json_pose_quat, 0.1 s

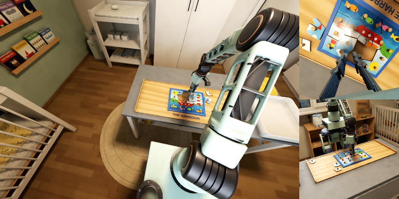R 561 -68 71, 0 1 -100, -70 71 0, 24. Base. Camera -11 149 727, 54 11 -83, 20 -98 0
{"arm": {"position": [0.561, -0.068, 0.071], "rotation": [0.003, -0.381, 0.925, 0.002], "gripper": 0.024}, "base": [0.000, 0.000, 0.000]}

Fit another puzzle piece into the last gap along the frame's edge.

{"arm": {"position": [0.551, -0.131, 0.070], "rotation": [-0.001, -0.332, 0.943, 0.003]}}
